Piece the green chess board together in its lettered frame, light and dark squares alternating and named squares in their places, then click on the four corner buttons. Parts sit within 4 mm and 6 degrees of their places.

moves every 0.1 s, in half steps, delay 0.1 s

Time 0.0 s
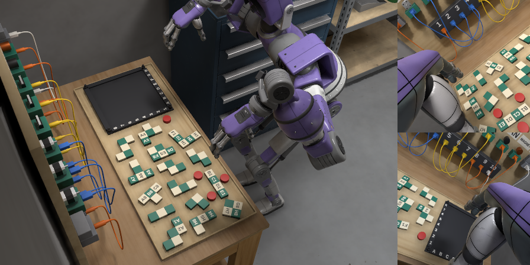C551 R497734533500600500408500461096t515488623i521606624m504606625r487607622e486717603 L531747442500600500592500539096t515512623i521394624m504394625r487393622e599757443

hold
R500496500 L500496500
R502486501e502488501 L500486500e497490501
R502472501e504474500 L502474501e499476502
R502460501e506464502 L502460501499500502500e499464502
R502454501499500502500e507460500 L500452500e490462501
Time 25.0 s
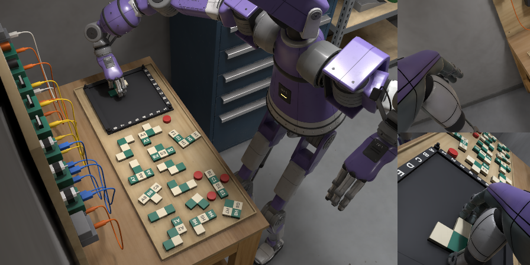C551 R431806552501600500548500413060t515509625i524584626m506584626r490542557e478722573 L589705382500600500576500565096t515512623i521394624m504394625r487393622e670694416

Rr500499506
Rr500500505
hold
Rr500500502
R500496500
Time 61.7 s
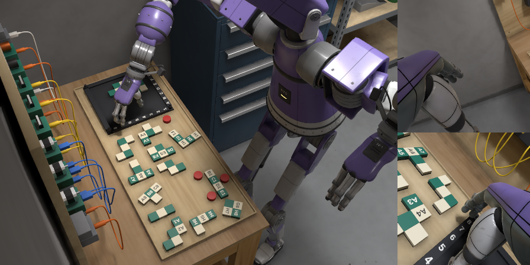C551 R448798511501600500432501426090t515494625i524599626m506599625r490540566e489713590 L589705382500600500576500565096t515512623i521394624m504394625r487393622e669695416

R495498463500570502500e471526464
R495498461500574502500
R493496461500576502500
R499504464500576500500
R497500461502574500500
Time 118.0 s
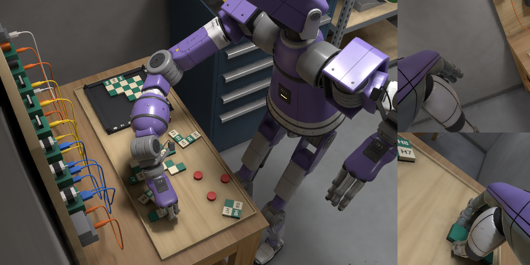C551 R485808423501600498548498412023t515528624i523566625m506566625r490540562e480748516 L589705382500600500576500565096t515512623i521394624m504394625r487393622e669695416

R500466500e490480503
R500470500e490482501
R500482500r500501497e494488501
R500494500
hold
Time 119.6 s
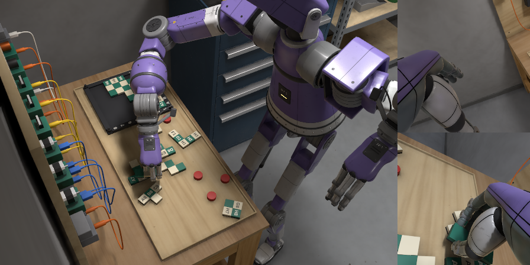C551 R471797458500600498501498400023t515528624i523566625m506566625r490542556e475738556 L589705383500600500576500565096t515512623i521394624m504394625r487393622e669694416

R449500626502552500500
R449502628502554500500
R449502624500552498500t500515496r500501500
R449500624500552498500
R449500624502552498500
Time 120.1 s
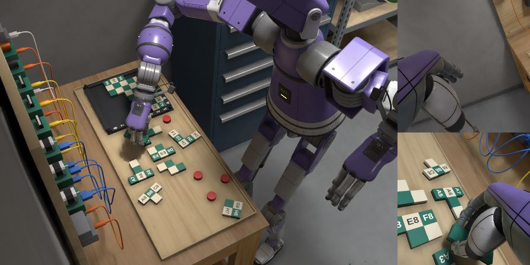C551 R458797492500600499454498411023t515528624i523566625m506566625r490543556e484724583 L589705383500600500576500565096t515512623i521394624m504394625r487393622e669694416

R447502624502552500500
R449502624500552500500
R451506623500550498500
R458512605500544498500
R465516582502534500500
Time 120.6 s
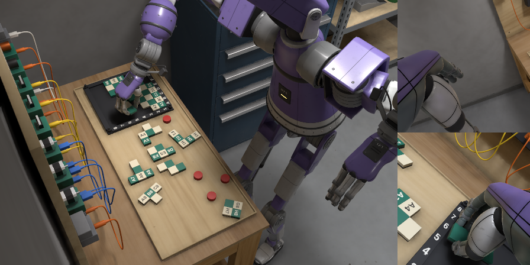C551 R445799523500600499420499440023t515528624i523566625m506566625r490543556e492707593 L589705383500600500576500565096t515512623i521394624m504394625r487393622e669694416

R476518557502524500500
R488516529502514500500
R495512509
R498508502
R500504500
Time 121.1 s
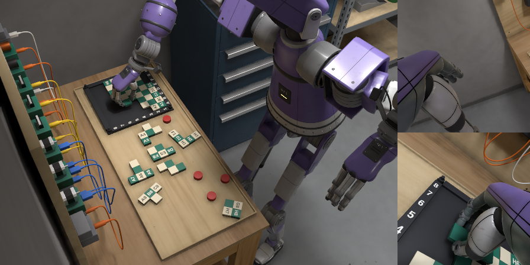C551 R442802531500600500413500450023t515528624i523566625m506566625r490543556e493706593 L589705382500600500576500565096t515512623i521394624m504394625r487393622e669694416

hold
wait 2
R500502498
R500506498
R502508500
R502510500
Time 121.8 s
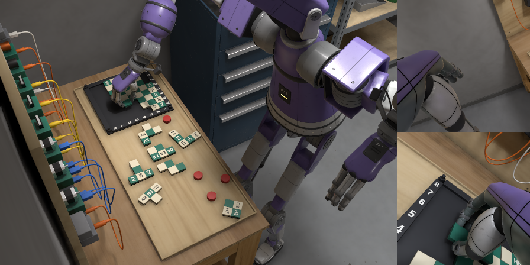C551 R442803531500600500413500450023t515528624i523566625m506566625r490543556e493707593 L589705382500600500576500565096t515512623i521394624m504394625r487393622e669694416

R500510500
R500512500
R500512502
R502510502
R502506502
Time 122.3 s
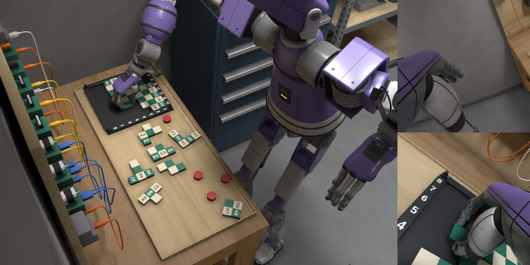C551 R442806531500600500413500450023t515528624i523566625m506566625r490543556e492709593 L589705382500600500576500565096t515512623i521394624m504394625r487393622e669694416

hold
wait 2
Rt501511497i499495498m500494498
Rt500504499i500498499m500498499
Rt500499500i500501500m500501500
Rt500499500i500502500
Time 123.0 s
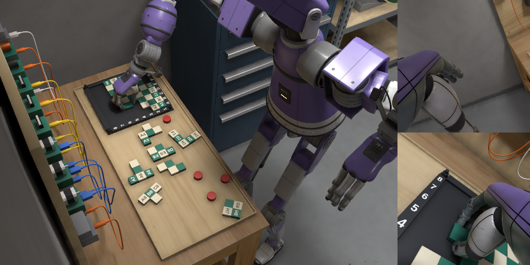C551 R443806531500600500413500450023t515527625i523566625m506566625r490543556e492709593 L589705382500600500576500565096t515512623i521394624m504394625r487393622e669694416

Rt500499500i500502500m500502500
Rt500498500i500503500m500503500
Rt500495500i500504501m500505500r500499501
Rt500496500i500503500m500503500r500499505
Rr500497507
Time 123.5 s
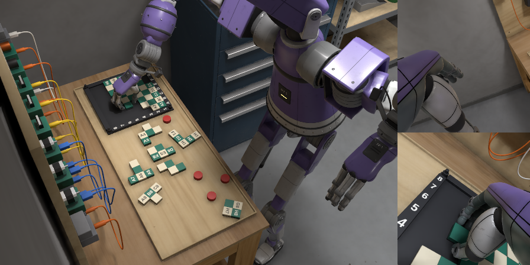C551 R443807532500600500413500450034t515522625i523571626m506571625r490542558e492709593 L589705382500600500576500565096t515512623i521394624m504394625r487393622e669694416

Rr500498507
Rr500499505
hold
hold
R500496500r500500501
R500492500
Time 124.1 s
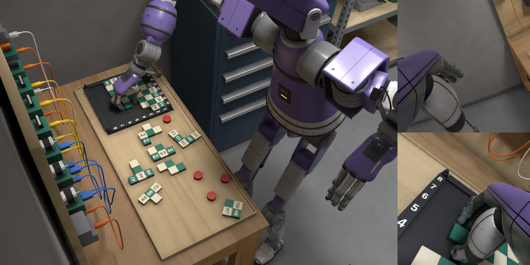C551 R443807532500600500413500450034t515522625i523571625m506571625r490540565e492709593 L589705382500600500576500565096t515512623i521394624m504394625r487393622e669694416

R500484500
R500480500
R500486500t500501500
hold
hold
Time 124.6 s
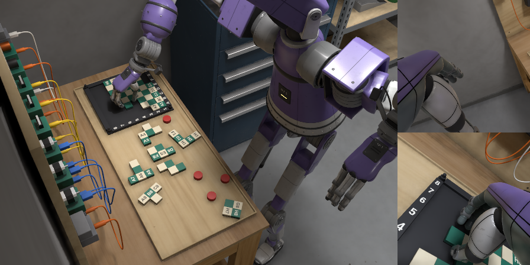C551 R443803531500600500413500450034t515522625i523571625m506571625r490540566e493707593 L589705382500600500576500565096t515512623i521394624m504394625r487393622e669694416

hold
R500494500t500494500i500505501m500506500
R500488498500496500500t500489500i500511501m500511500
R505480491500486502500t500487500i500513500m500513500e509494507
R514478484500474500500
R522480475500460500500
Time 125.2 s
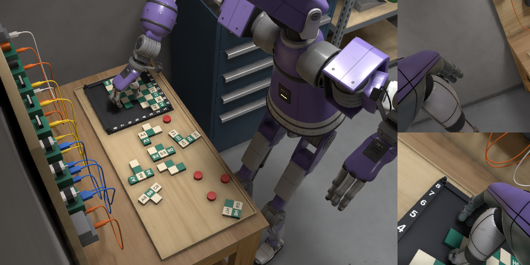C551 R443800530499600500417499444056t515512625i523583626m506583625r490540566e494705595 L589705382500600500576500565096t515512623i521394624m504394625r487393622e669694416

R528486469500448498500
R526492469500446500500
R522496471500452500500e484490484
R520500472500454500500e480490481
R522502475500456500500
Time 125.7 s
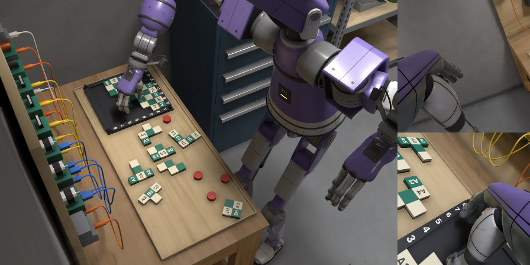C551 R449797523499600500445500417061t515509625i523585625m506585625r490540566e492703593 L589705382500600500576500565096t515512623i521394624m504394625r487393622e669695416

R522500473500456500500
R524502471500452500500
R527498463498444500500
R532502460498436500500
R534506458500432500500
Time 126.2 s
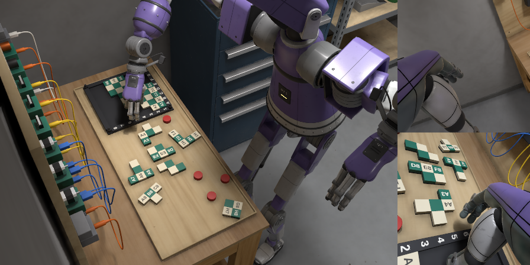C551 R455798516499600500485500401061t515509625i523585625m506585625r490540566e490708591 L589705383500600500576500565096t515512623i521394624m504394625r487393622e669695416

R531512462502436500500
R529514464500440498500
R524514469500450498500
R517512478500466500500
R510508487500480500500
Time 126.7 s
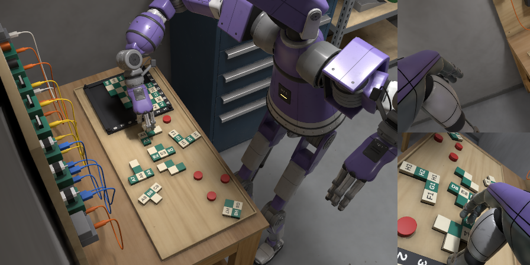C551 R464800505500600500543499410061t515509625i523585625m506585625r490540566e487729583 L589705382500600500576500565096t515512623i521394624m504394625r487393622e669695416

R504504497502490500500
hold
hold
R500502500
R500512500498500500500
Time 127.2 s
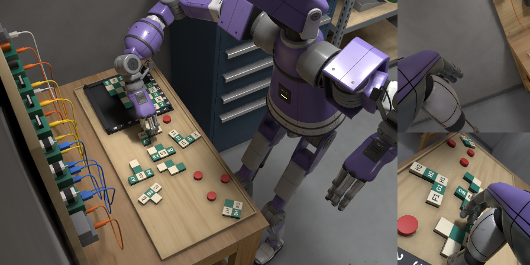C551 R464801504500600500549500413061t515509625i523585625m506585625r490540566e486731582 L589705382500600500576500565096t515512623i521394624m504394625r487393622e669695416

R500522500
R500526500
R500526500
R500520500
R500516500
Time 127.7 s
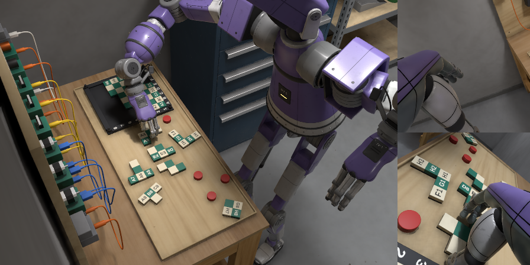C551 R465807504500600499549499413061t515509625i523585625m506585625r490540566e487734581 L589705382500600500576500565096t515512623i521394624m504394625r487393622e669695416

hold
hold
hold
Rt500505500i500495500m500495500
hold
Rt500505500i500495500m500495500
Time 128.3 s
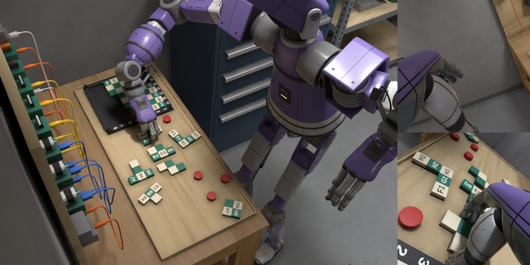C551 R464808504500600499549499413057t515511625i523583625m506583625r490540566e487735581 L589705382500600500576500565096t515512623i521394624m504394625r487393622e669695416

Rt500504500i500495500m500495500
Rt501500500i500499500m500499500
Rt501506499i500498500m500498499r500500499
Rt501512499i500496500m500496499r500500497
Rt501515498i500494499m500494498
Rr500500497
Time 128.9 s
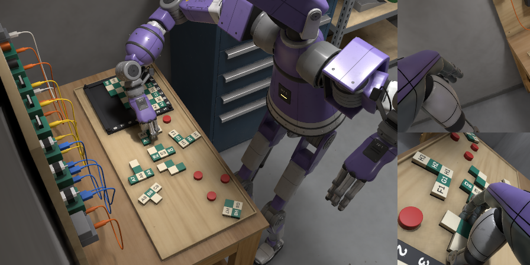C551 R464808504500600499549499413051t515514624i524580625m506580625r490540564e487735581 L589705382500600500576500565096t515512623i521394624m504394625r487393622e669695416

Rt500515498i499491499m500491498r500500497
hold
Rr500500497
Rm500492499
R500496500r500501497
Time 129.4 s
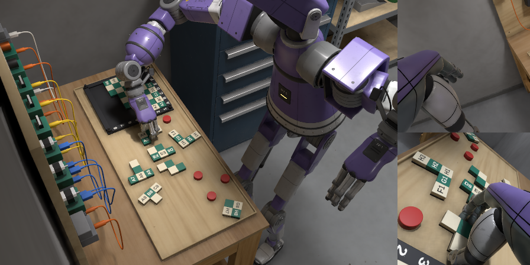C551 R464808504500600499549499413050t515514624i524579625m506580625r490540560e487735581 L589705382500600500576500565096t515512623i521394624m504394625r487393622e669695416

R500492500
R500482500
R500472500r500501498
R500466500
R500470500
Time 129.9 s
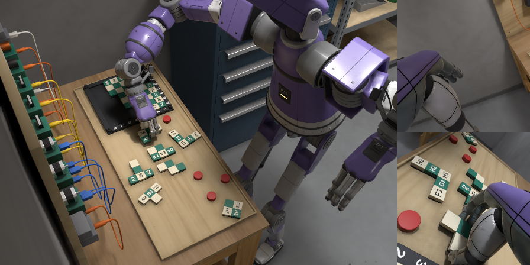C551 R464805504500600499549499413051t515514624i524579625m507580625r490542557e487733582 L589705382500600500576500565096t515512623i521394624m504394625r487393622e669695416

R500480500
R500490500
hold
hold
R497498504500492500500
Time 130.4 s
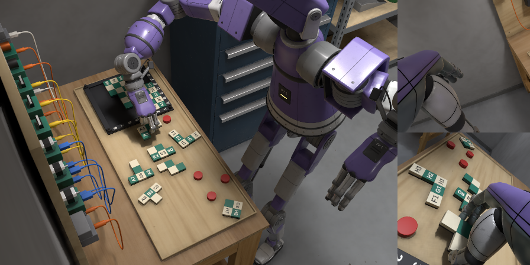C551 R465800504500600499549499413051t515514624i524579625m507580625r490542556e487730583 L589705382500600500576500565096t515512623i521394624m504394625r487393622e669695416

R495494509500484500500
R490490517500468500500
R483488524500454500500
R478490529500440500500
R477492533500432500500
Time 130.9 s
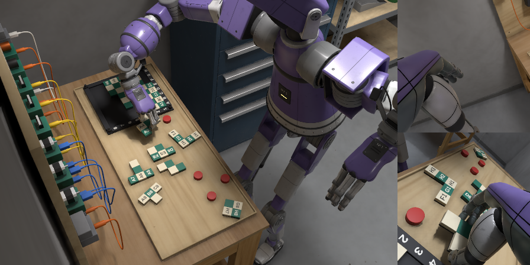C551 R462798508500600499571499429051t515514624i524579625m507580625r490542556e484734578 L589705383500600500576500565096t515512623i521394624m504394625r487393622e669695416

R477496537502428500500
R475498537502428500500
R475500537502428500500
R475502537502428502500e481502461
R475502537502428502500e480490469
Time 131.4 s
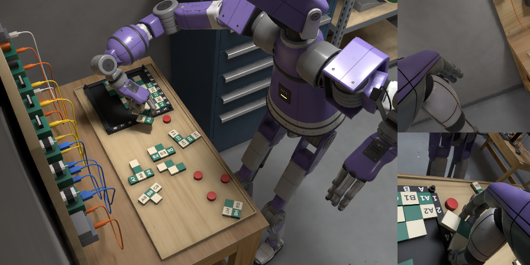C551 R455797518501600499599499486050t515514624i524579625m507580625r490542556e480738567 L589705382500600500576500565096t515512623i521394624m504394625r487393622e669694416

R475502535502428502500e479478475
R477508533502436500500e484478482
R480512530502446500500e490482487
R487518520502460500500e493492491
R492518513502476502500e497496496
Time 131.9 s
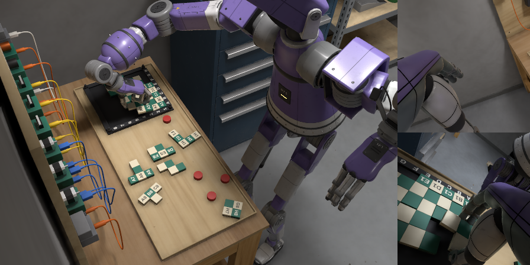C551 R450799526501600499591500542050t515514624i524579625m507580625r490542556e476734563 L589705382500600500576500565096t515512623i521394624m504394625r487393622e669694416

R495516505500488502500
R498510502
hold
hold
hold
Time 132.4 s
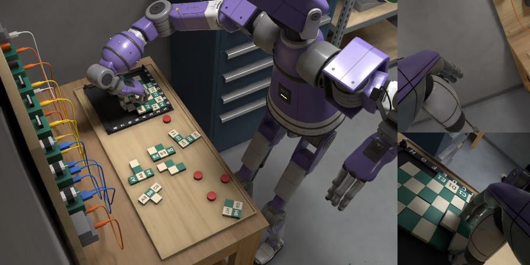C551 R449802527500600499587500549050t515514624i524579625m507580625r490542556e476734562 L589705382500600500576500565096t515512623i521394624m504394625r487393622e669695416

R500502500500500498500
R500504500
R500506500
R500506500
R502504500
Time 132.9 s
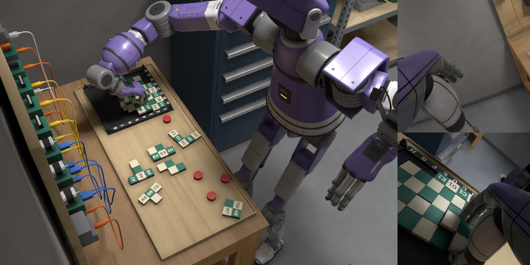C551 R449803527501600499587500549050t515514624i524579625m507580625r490542556e476734562 L589705382500600500576500565096t515512623i521394624m504394625r487393622e669695416

hold
R500502502
hold
R498500502
R496500499
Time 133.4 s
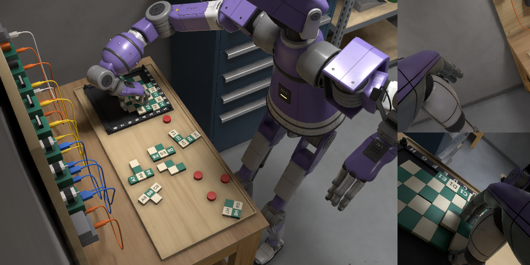C551 R449804528501600499587500549051t515514624i524579625m507580625r490542556e476734562 L589705382500600500576500565096t515512623i521394624m504394625r487393622e669695416

R499500496
hold
R503500496
R504500499
R504500501t502515498i500492499m499492498r500501500
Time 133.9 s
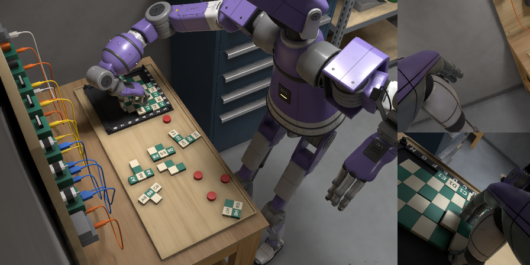C551 R449804527501600499587500549051t515514624i524579625m507580625r490542556e476735561 L589705382500600500576500565096t515512623i521394624m504394625r487393622e669695416

R501500504
hold
R498500502
hold
R498500500
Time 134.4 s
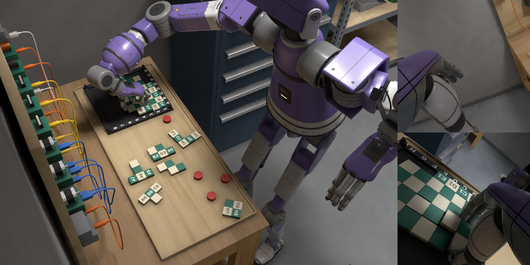C551 R449804528501600499587500549050t516514624i524579625m506579625r490543556e476734562 L589705382500600500576500565096t515512623i521394624m504394625r487393622e669695416

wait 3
R500500502
hold
R498500502
Rt500515498
hold
hold
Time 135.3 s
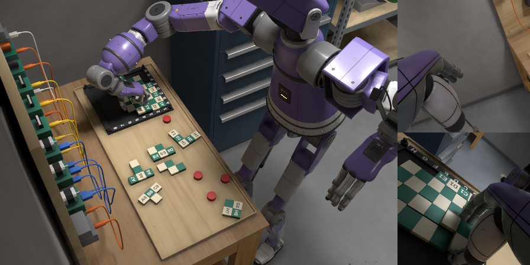C551 R449804528501600499587500549051t515514624i524579625m506579625r490543556e476734562 L589705382500600500576500565096t515512623i521394624m504394625r487393622e669695416

Rt500508500i500496500m500496500
Rt501500500i500500501m500499500
Rt500499500i500501500m500501500
Rt500499500i500502500m500502500
Rt500499500i500503500m500503500
Rt500498500i500503500m500503500
Rt500497500i500505500m500504500r500498504
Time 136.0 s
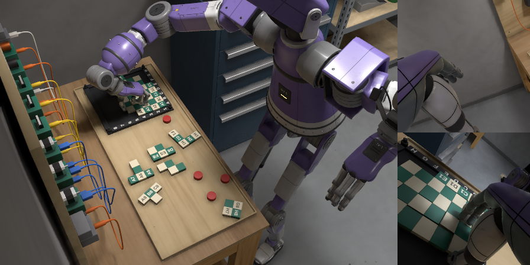C551 R449804528501600499587500549056t515511625i524582626m506582625r490543556e476734562 L589705382500600500576500565096t515512623i521394624m504394625r487393622e669695416

Ri500505500r500499505
Ri500502500r500499505
Rr500499505
Rm500501500r500499505
Rr500499504
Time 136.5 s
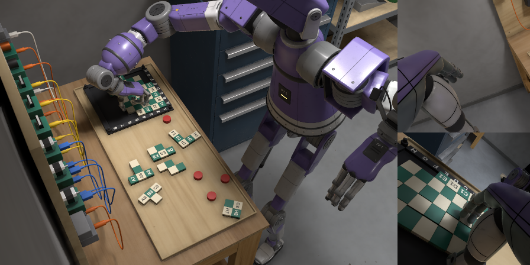C551 R449804528501600499587500549062t515508625i524586626m506585625r490541563e476734562 L589705382500600500576500565096t515512623i521394624m504394625r487393622e669695416

R500498500m500501500
R500494500
R500494500
hold
hold
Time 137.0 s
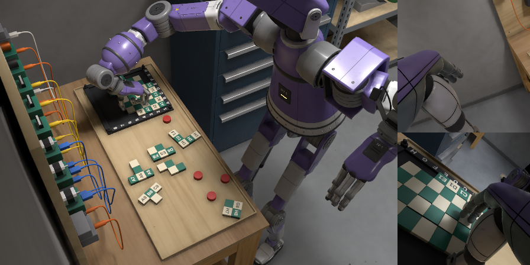C551 R449803528501600499587500549062t515508625i524586626m506585625r490540566e476734562 L589705382500600500576500565096t515512623i521394624m504394625r487393622e669695416

R502494498
R505488495
R515480476
R528478455e493492491
R546480425500502500500e489494476
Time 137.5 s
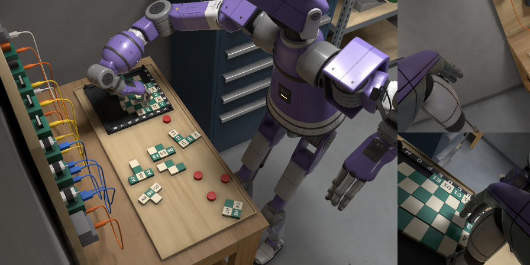C551 R452799523501600499587500549062t515508625i524586626m506586625r490540566e475733561 L589705383500600500576500565096t515512623i521394624m504394625r487393622e669695416

R561486405e487502460
R569492392e487506446
R573496389e489512434
R576500385e494522425
R576502385e499528417
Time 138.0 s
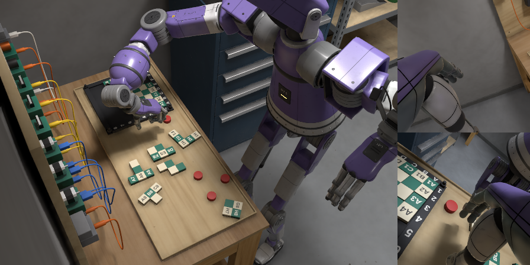C551 R470797495500600500587500549062t515508625i524586626m506586625r490540566e472736546 L589705383500600500576500565096t515512623i521394624m504394625r487393622e669694416

R574506387e504528410
R571510388e510526407
R566514398500502500500
R558516411
R540512439
